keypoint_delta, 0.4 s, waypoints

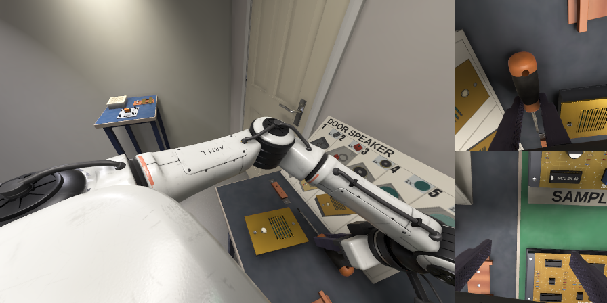R 355 389 -65, 0 100 0, 21 0 -98, 128. L 283 480 186, -12 90 42, -97 -1 -26, 26. Base. Camera 518, 0 62 78, 100 0 0

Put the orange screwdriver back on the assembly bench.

R500500500499499505501499496 L501522495523494518472494505 B500500500
